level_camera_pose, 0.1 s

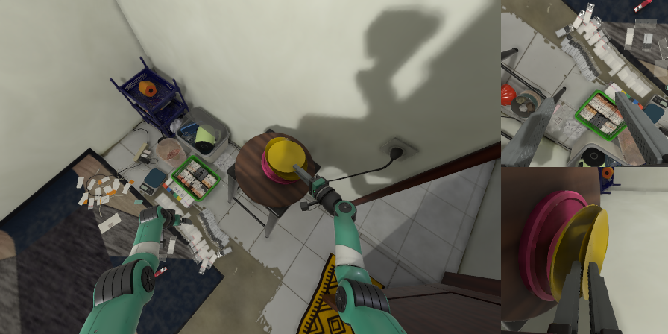R 182 711 269, -44 46 77, -23 -89 40, 9. L -305 859 72, 0 100 0, -100 0 -8, 80. Base. Camera 1530, 0 93 36, 100 0 0
R546678317456546577477411540009 L424715268500600500400500492080 B500500500

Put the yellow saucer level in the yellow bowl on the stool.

R546681317456546577477411540000
